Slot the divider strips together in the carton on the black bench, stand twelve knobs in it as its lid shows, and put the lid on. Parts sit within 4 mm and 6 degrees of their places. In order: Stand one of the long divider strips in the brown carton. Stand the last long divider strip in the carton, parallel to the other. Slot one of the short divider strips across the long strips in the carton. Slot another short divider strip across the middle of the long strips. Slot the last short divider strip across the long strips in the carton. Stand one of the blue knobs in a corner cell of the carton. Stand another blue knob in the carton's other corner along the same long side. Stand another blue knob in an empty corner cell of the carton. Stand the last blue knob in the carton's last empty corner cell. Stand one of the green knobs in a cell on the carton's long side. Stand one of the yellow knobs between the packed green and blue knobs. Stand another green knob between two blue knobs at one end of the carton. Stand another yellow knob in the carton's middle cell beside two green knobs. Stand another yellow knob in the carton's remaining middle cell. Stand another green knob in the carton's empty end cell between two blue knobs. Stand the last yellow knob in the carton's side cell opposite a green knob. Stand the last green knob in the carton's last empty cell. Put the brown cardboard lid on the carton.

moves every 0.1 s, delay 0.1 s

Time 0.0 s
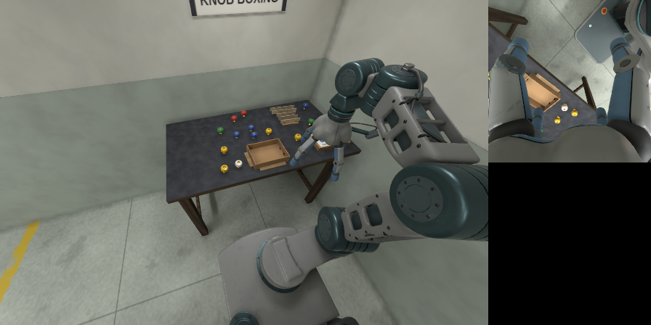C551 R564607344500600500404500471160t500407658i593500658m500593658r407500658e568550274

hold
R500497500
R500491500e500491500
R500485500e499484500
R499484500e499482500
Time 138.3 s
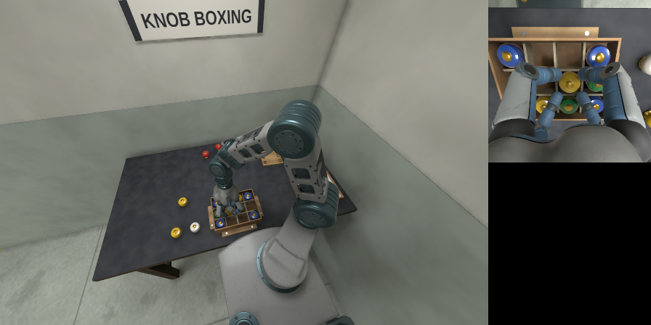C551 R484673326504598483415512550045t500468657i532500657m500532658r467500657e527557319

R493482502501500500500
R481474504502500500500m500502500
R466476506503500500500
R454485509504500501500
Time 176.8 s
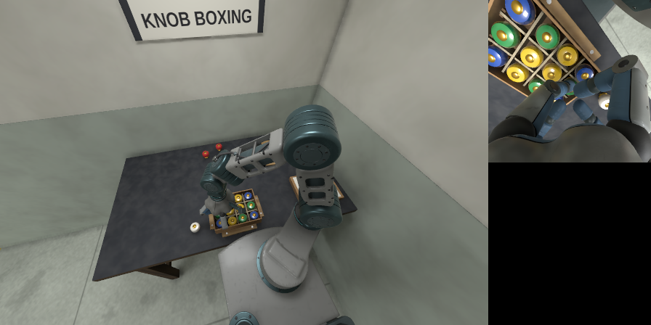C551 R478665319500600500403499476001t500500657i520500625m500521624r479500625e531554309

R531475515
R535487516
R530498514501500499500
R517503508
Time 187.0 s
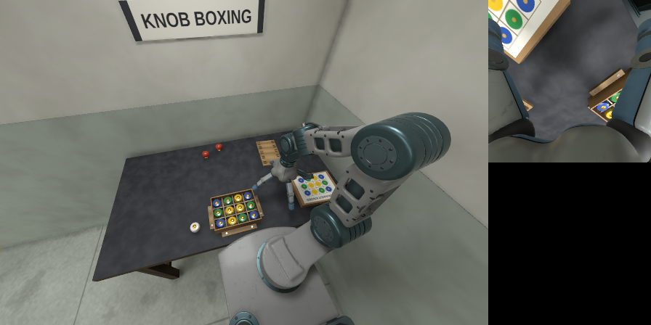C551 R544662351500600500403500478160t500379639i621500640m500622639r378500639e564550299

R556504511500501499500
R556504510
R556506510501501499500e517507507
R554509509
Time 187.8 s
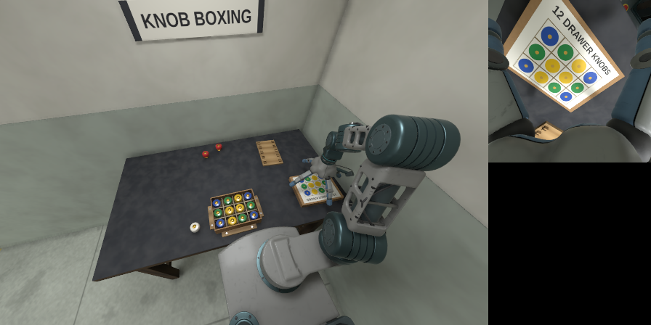C551 R587669358500600499402500479160t500379639i621500640m500622639r378500639e576555306

R500500500
hold
hold
hold
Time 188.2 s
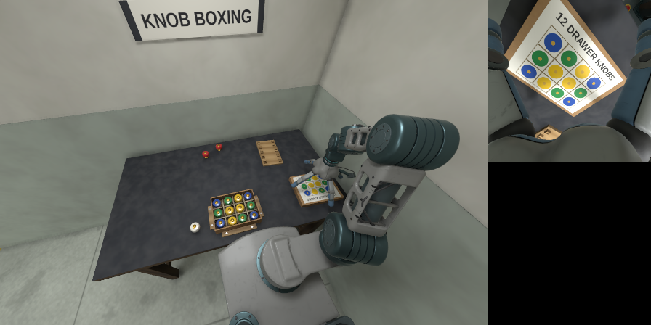C551 R588670358500600500402500480160t500379639i621500640m500622639r378500639e577555307

R504503500500500499500
R509507501
R508514501
R503518500
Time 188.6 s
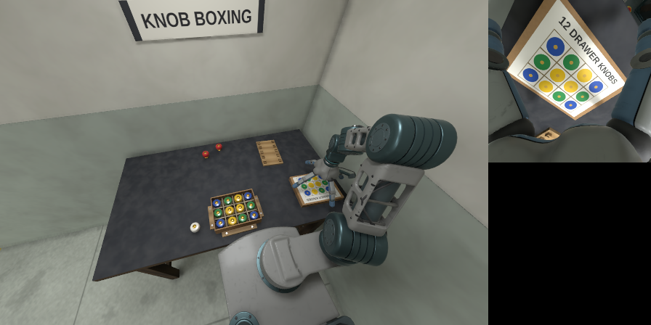C551 R591672358501600500402501480160t500379639i621500640m500622639r378500639e577556308

R500520500
R499519500t500506504i494500504m500494504r506500504
R500514500
R500508500t500506503i494500503r506500503
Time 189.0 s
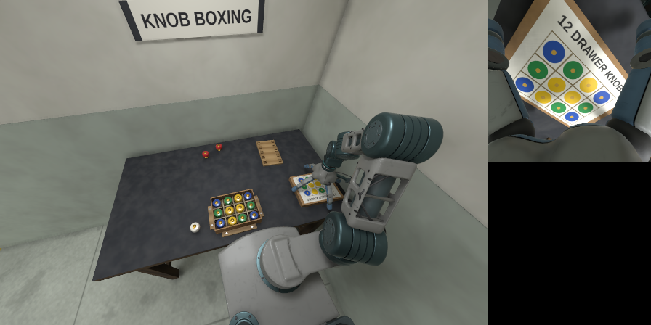C551 R591680358501600500402501480160t500382642i618500641m500619641r381500641e579559313

R500503500t500505503i495500503m500496502r505500503
Rt500505503i495500503m500502498r505500503
Rt500499500i494500504r505500504
Ri495500504r505500504
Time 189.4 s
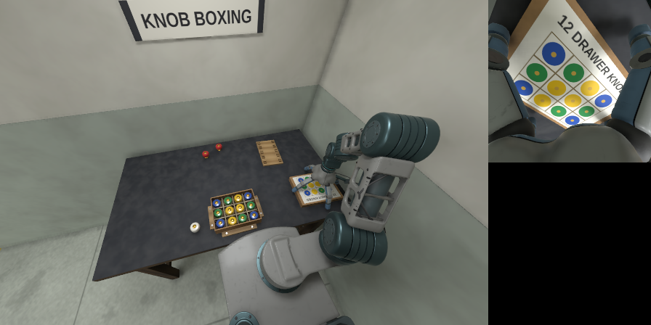C551 R591681358501600500402501480160t500386644i612500645m500617642r387500645e579559315

R500501499i495500504r505500504
Rt500499499i495500503r507500504
R500500500t500499499i494500504r507500505
Rr506500504
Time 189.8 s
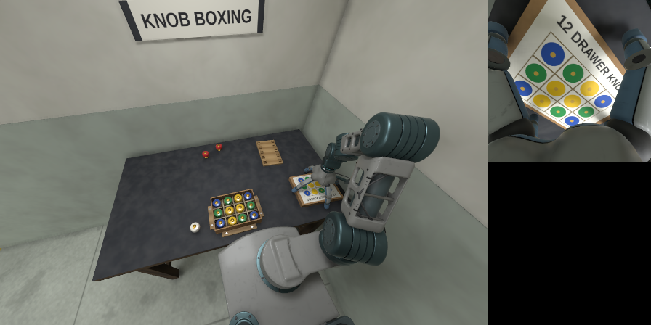C551 R591682358501600500402501480160t500384643i606500650m500618642r394500650e579559315

Ri496500503r504500503
Ri496500503r506500504
Ri496500503
Ri495500503r506500504
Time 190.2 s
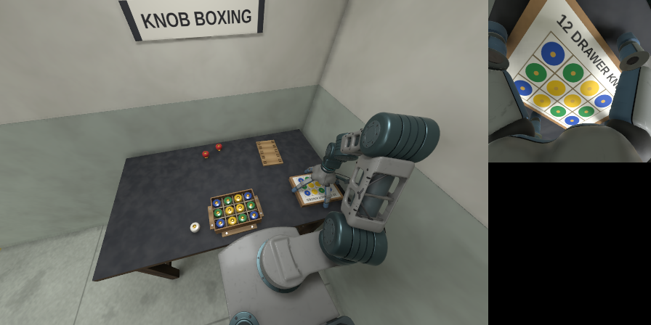C551 R591682358501600500402501480160t500384643i601500653m500618642r401500654e579560315

Ri494500503r507500502
Ri494500503r508500502
Ri495500502
Rt500502501i497500501m500497502r502500501
Rt500505503i492500503m500493505r507500503
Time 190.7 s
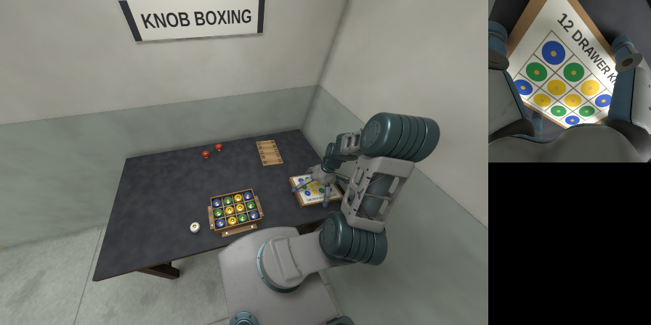C551 R591682358501600500402501480160t500385643i595500656m500617642r407500657e579559315

Rt500507505i486500505m500489507r513500505
Rt500506504r514500505
hold
Rr512500504
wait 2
R499486500
R498471500500501500500
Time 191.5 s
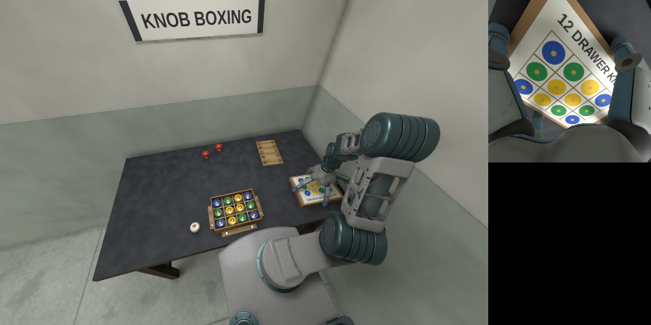C551 R591681358501600500402501480160t500386644i594500657m500615643r409500658e579559315

R494465500500506500500
R489469500499512500500
R485477500499516499500
R482483500499518499500
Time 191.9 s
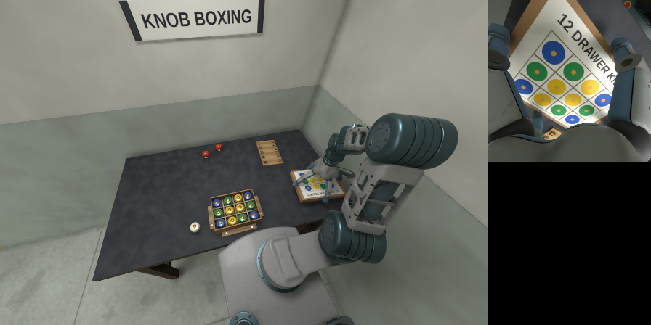C551 R589669358501600500401501489160t500386644i594500657m500615643r409500658e576554307

R479488500500519500500
R478491500500519500500
R477494500499519499500
R476497500499519499500
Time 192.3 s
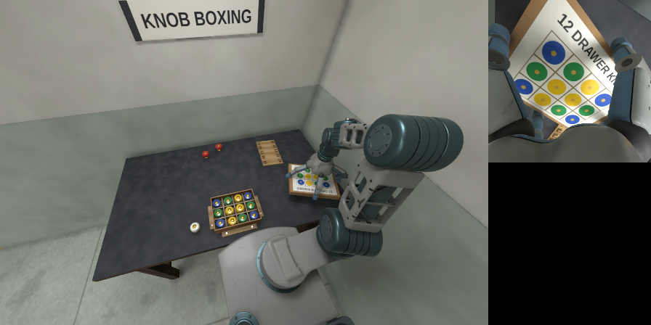C551 R580663358502600499401502517160t500386644i594500657m500615643r409500658e571552303

R476499500500519500500
R476499499500519500500
R476499499500519500500
R475500499499519499500e495501502
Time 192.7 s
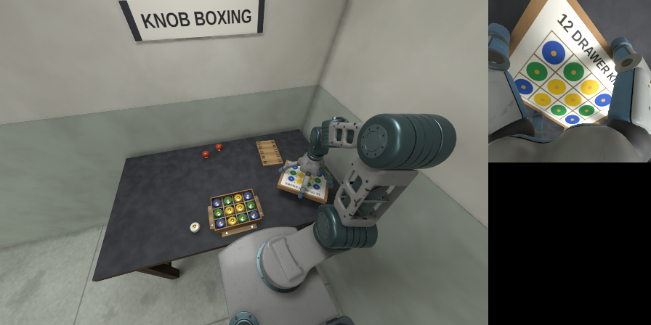C551 R570662358503600498410503544160t500386644i594500657m500615643r409500658e568551303

R476500498499519499500
R477500497500519500500
R476500498500519500500
R476500497500519500500
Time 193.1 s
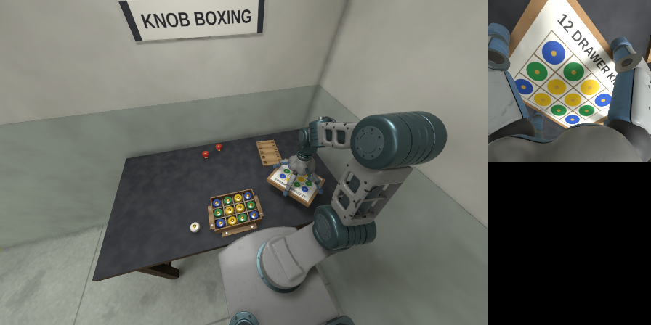C551 R560662357504600497426505567160t500386644i594500657m500615643r409500658e565551304

R477500496500519500500
R477500496500519500500t500504503i486500505
R477500496499519499500
R477500496499519499500
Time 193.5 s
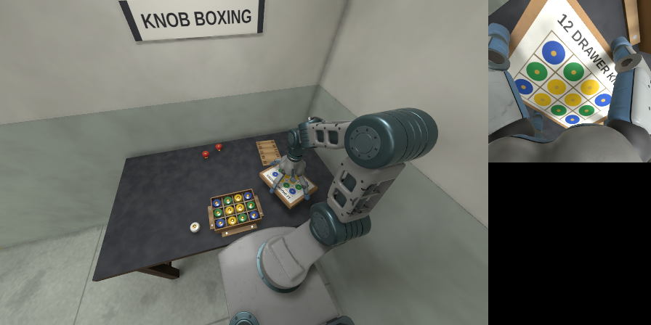C551 R550662355503600496448505585160t500386644i594500657m500615643r409500658e562550305

R477500495500519500500
R477500494500519500500
R477500493500519500500
R477500493499519500500
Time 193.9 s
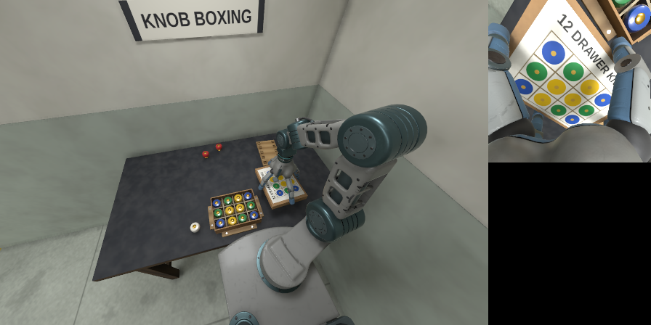C551 R540662353503600495474506596160t500386645i593500657m500615643r409500658e559550306

R478500493499519500500
R479500493500519499500
R478500492500519499500
R478500491500519500500
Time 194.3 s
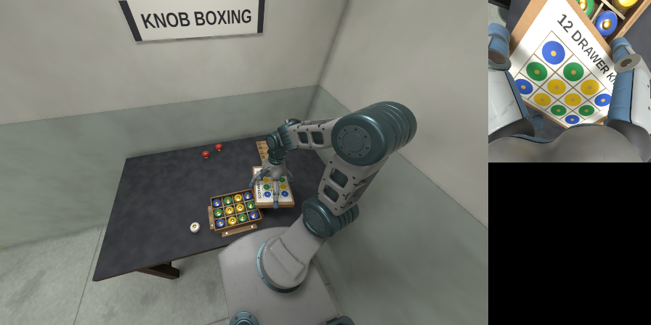C551 R531662350503600493502507600160t500386645i593500657m500615643r409500658e556550307

R478500490499519500500i487500504m500492505
R478500490499519500500
R478500490500519499500
R478500489500519499500
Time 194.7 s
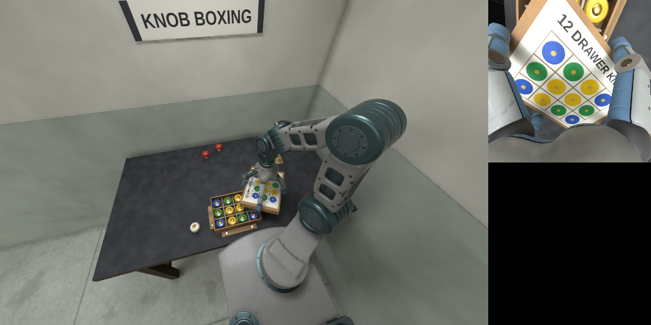C551 R521662346502600492530507595160t500386645i593500657m500615643r409500658e554550308

R479500489500519500500
R479500489499519500500
R479500488499519500500
R479500488500519500500
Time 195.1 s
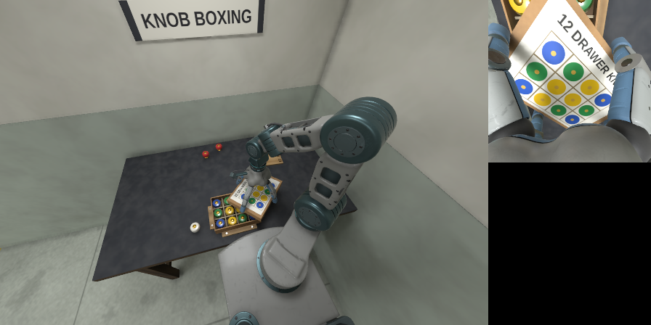C551 R512662342501600492556506583160t500386645i593500657m500615643r409500658e551550309

R479501487500519499500
R479501487499519499500e493502503
R479501487499519500500e493503501
R480501487500519500500e492503501
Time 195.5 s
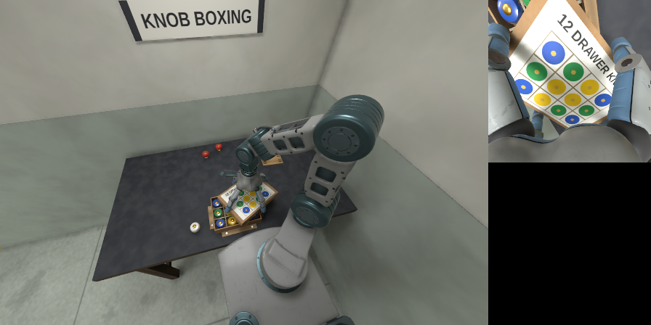C551 R503663336500600491577506564160t500386645i593500657m500615643r409500658e548550310

R480503487500519500500
R480505487500519500500
R481508488499519500500
R484510490499517500500
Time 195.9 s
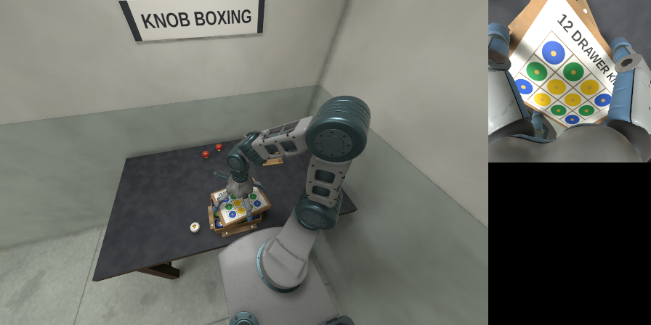C551 R495664331498600492591505540160t500386645i593500657m500615643r409500658e543551311

R491507494500511500500
hold
hold
hold
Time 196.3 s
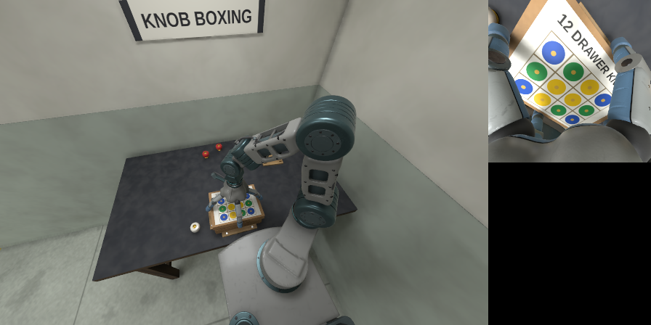C551 R490667328497600492597505524160t500386645i593500657m500615643r409500658e539551313

Rt499504502i486499505m499493505
R500501500
R500505500
R500506499t499504502m499492505r513499504
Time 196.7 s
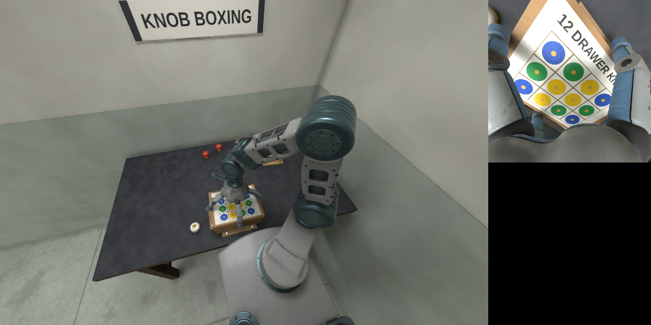C551 R490667328497600492597505524160t500386644i593500657m500615644r409500658e539551313

R499505498t499504502i486499504m499493504r513499504
R499504497502499500500t499504502i486499504m499493504r513499504
R499504498504499499500t499503502i486499504m499493505r513499504
R499505499504500499500t499503502m499492505r513499504
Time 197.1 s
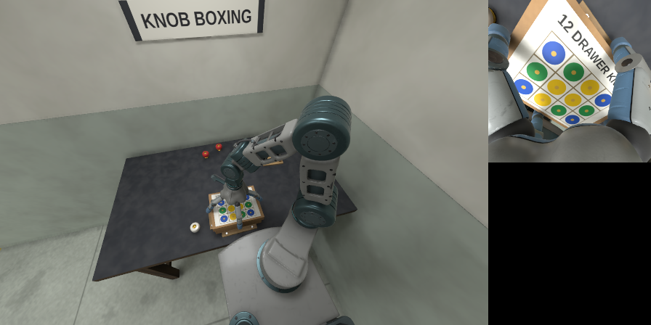C551 R490670327497600494597504525160t500387644i593500657m500616643r409500658e538552313

R500506499504500498500t499503502m499492505
R500508500t499504503m499492505
R500509500502500499500t499504503m499493505
R500509500t499504503m498493505e494505499
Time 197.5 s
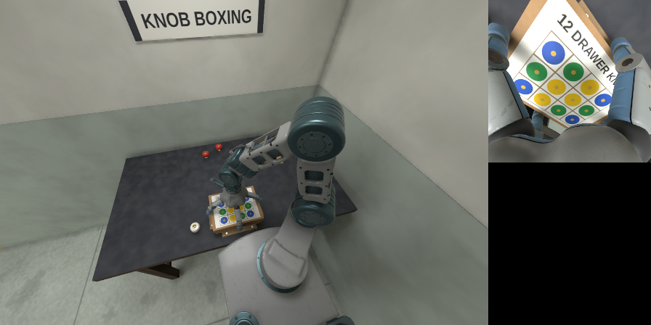C551 R490673327499600498597501525160t500386644i593500657m500615643r409500658e535552313

R500508499t499504503m498493505e496505498
R501505499t499504502m498493504
R500502500t499504502m498493504
Rt499504502m498493504
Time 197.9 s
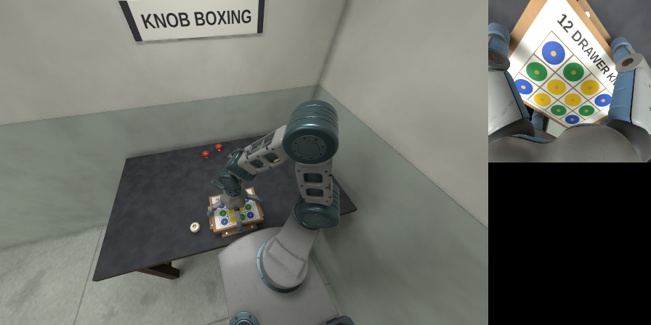C551 R490675327500600499597501525160t500386644i593500657m500615643r409500658e533554313

Rt499504503m498493505r513499504
Rt499504503m498493505
Rt499503502i490500504m499495504r510500503
Rt500501500i497500501m500498501r503500501
R500499500t500499499i501500500m500501499r499500500
Rt500496498i503500499m500504498r497500499
R500498500t500493496i504500498m500505497r495500498
R500495500t500493495i526500482m500504497r473500482
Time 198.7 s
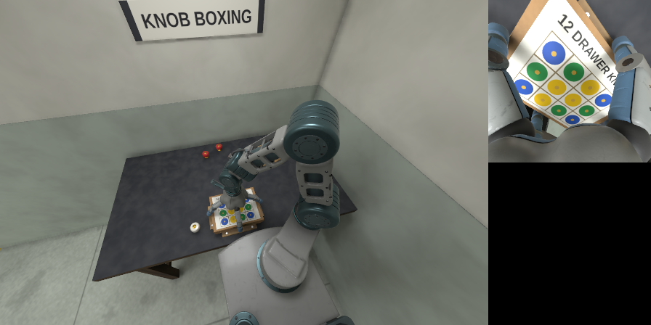C551 R490675327499600499597501525160t500383642i596500656m500619642r406500657e533554312

R500489501t500496497i526500482r473500482
R499479503i519500487
R498470506t500499499
R497462508
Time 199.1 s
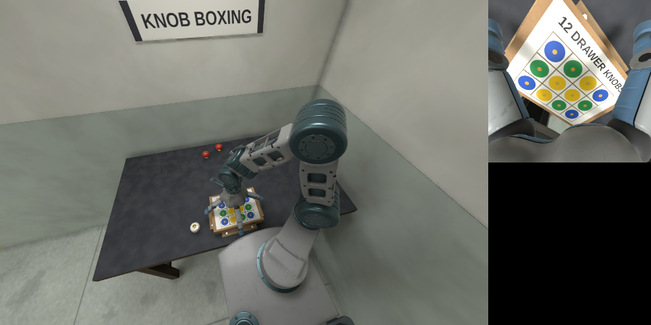C551 R490670328499600499597501525160t500379639i619500641m500621640r381500641e537552311

R497458510
R497461511
R498468510
R498477507
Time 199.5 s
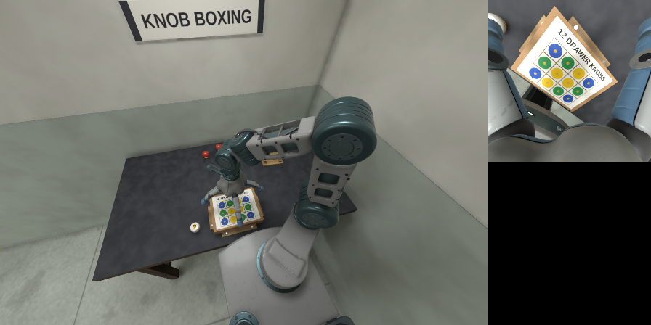C551 R489654332499600499597501525160t500380640i622500639m500621640r380500640e546550309

R498485505
R499493503
hold
hold
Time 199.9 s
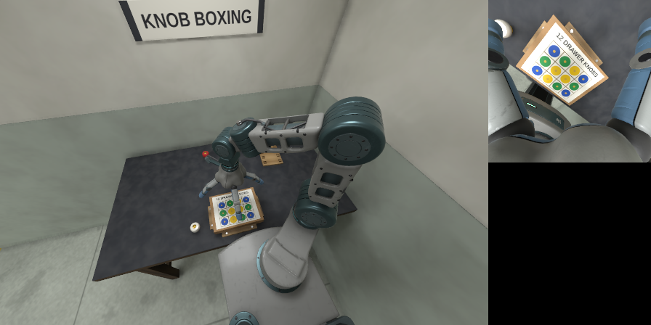C551 R488647334499600499597501525160t500380640i622500639m500621640r380500640e548550308

hold
hold
hold
hold
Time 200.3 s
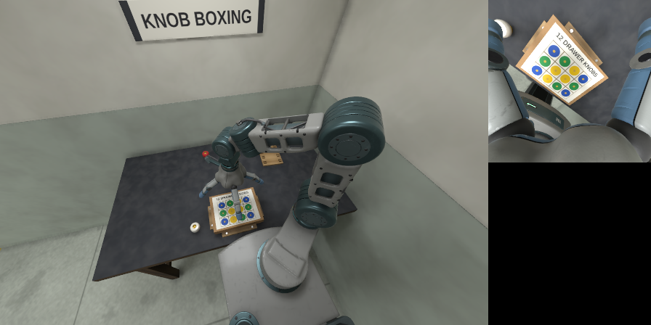C551 R488647334500600499597501525160t500380640i622500639m500621640r380500640e548550308

hold
hold
hold
hold
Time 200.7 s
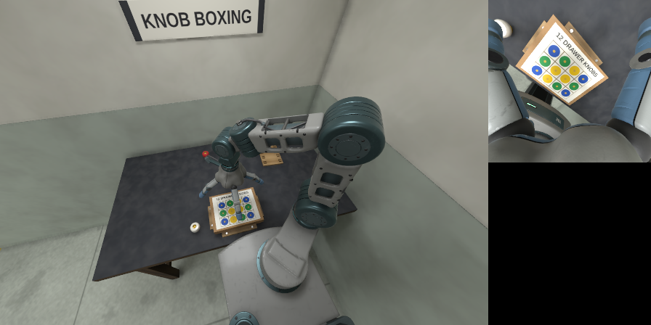C551 R488647334500600499597501525160t500380640i622500639m500621640r380500640e548550308

done
